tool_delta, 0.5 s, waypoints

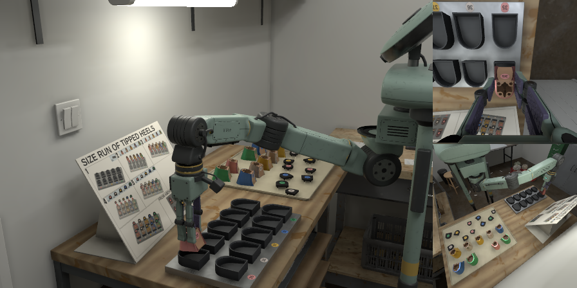R -69 493 937, 0 100 0, -45 1 -89, 37. Base. Camera 1451, -1 29 96, 100 2 0

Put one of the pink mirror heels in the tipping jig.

R499499510500500500489 B500500500
